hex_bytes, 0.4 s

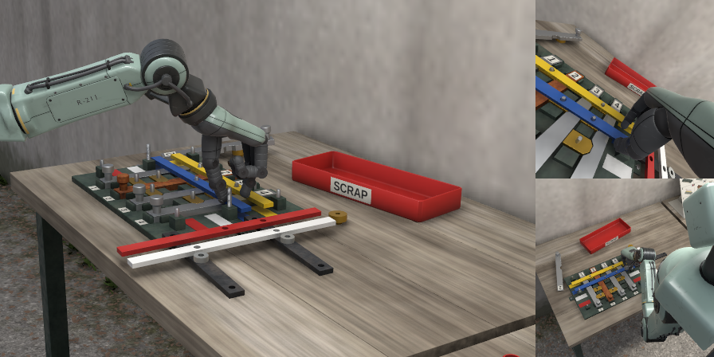R -51 462 1412, 4 100 2, 86 -4 51, 10, tips 20 36 149, 21 77 150, 8 52 89, -13 48 79. Base. Camera 501, 0 30 95, 100 -1 0

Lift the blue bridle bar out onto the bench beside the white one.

7FD7F88A7800800800FFF7FF85F7DE80C79B7DE8007FE7E68008007F2800800800
